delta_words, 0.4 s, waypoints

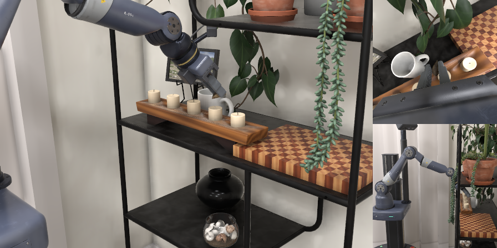R 71 313 1203, 58 75 32, 51 -2 -86, 18. Camera 438, -1 32 95, 100 3 0

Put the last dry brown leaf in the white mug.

R left 9 up 2 away 99 tipnear 6 ccw 10 tipleft 9 close 1
